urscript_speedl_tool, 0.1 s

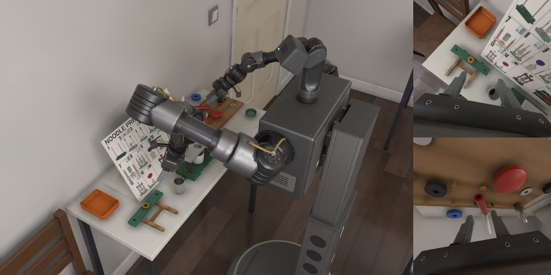R 4 1251 1727, -66 75 2, -3 0 -100, 40. L -173 1139 1112, -43 90 5, 11 0 99, 68. Base. Camera 1322, 0 66 75, 100 1 0

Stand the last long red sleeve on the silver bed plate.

speedl(in_tool([0.037, 0.003, 0.057, -0.12, 0.00, -0.12]), a=5) # right
rq_move(163) # right
speedl(in_tool([0.000, 0.000, 0.000, 0.00, 0.00, 0.00]), a=5) # left
rq_move(97) # left
set_base([0.000, 0.000, 0.00])
